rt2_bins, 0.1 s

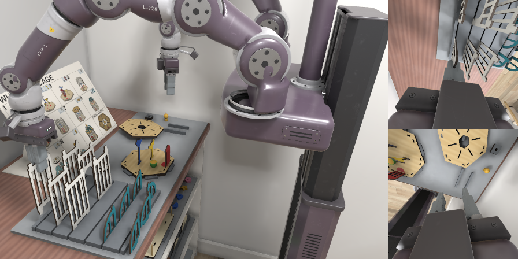R 398 -216 209, 1 0 -100, 50 -87 0, 40. L 548 311 172, -2 1 -100, -100 0 2, 3. Base. Camera 29 847 625, 22 -86 -46, -96 -27 4

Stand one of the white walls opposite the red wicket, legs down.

0 128 128 128 128 128 128 146 128 128 143 129 125 128 255 128 128 128
